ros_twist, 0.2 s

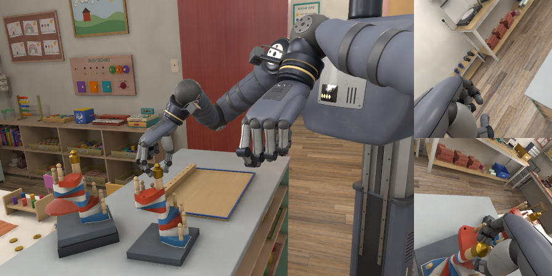R 479 -286 235, 0 -1 -100, 98 -19 0, 26, tips 14 26 124, 24 68 125, 6 66 125, -10 42 57, -22 42 51. L 453 115 353, 0 0 -100, -98 -18 0, 9, tips 18 -30 106, 18 -64 107, 7 -44 74, -10 -40 66, -22 -39 59. Base. Camera 782 494 541, -49 -83 -26, -85 52 -5

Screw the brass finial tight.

right_twist: {linear: {x: -0.002, y: 0.000, z: -0.002}, angular: {x: 0.02, y: 0.03, z: 1.93}}
right_gripper: {position: 0.032}
right_thumb: {thumb_x: 0.000, thumb_y: 0.000, thumb_z: 0.000}
right_index: {index_x: 0.000, index_y: 0.000, index_z: 0.000}
right_middle: {middle_x: 0.000, middle_y: 0.010, middle_z: 0.000}
right_ring: {ring_x: 0.000, ring_y: -0.003, ring_z: 0.025}
right_little: {little_x: 0.001, little_y: -0.011, little_z: 0.018}
left_twist: {linear: {x: 0.000, y: 0.000, z: 0.000}, angular: {x: 0.00, y: 0.00, z: 0.00}}
left_gripper: {position: 0.009}
left_thumb: {thumb_x: 0.000, thumb_y: 0.000, thumb_z: 0.000}
left_index: {index_x: 0.000, index_y: 0.000, index_z: 0.000}
left_middle: {middle_x: 0.000, middle_y: 0.000, middle_z: 0.000}
left_ring: {ring_x: 0.000, ring_y: 0.000, ring_z: 0.000}
left_little: {little_x: 0.000, little_y: 0.000, little_z: 0.000}
cmd_vel: {linear: {x: 0.000, y: 0.000}, angular: {z: 0.00}}
